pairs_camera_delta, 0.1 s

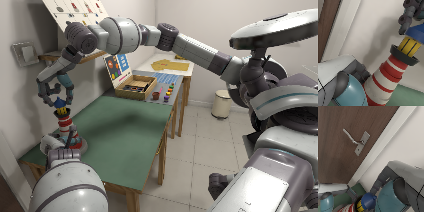R -380 -18 646, -3 87 49, -97 10 -23, 22, tips 21 30 153, 22 90 154, 9 55 87. L -387 140 723, 3 1 100, 100 8 -4, 65, tips 25 -15 153, 31 -98 154, 6 -102 154. Base. Camera 1359, 3 -87 -49

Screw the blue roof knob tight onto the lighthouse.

R: position x=-2 y=+1 z=+0 rotation rx=+0.0 ry=+0.1 rz=-0.2 grip=+5 thumb thumb_x=-4 thumb_y=-3 thumb_z=+0 index index_x=+4 index_y=+4 index_z=+0 middle middle_x=+0 middle_y=+0 middle_z=-1 | L: position x=+0 y=+10 z=+6 rotation rx=-0.4 ry=+0.4 rz=-1.0 grip=-15 thumb thumb_x=-1 thumb_y=-28 thumb_z=-4 index index_x=-2 index_y=+19 index_z=-3 middle middle_x=-1 middle_y=+10 middle_z=-1 | base forward=+0 left=+0 turn_left=+0.0
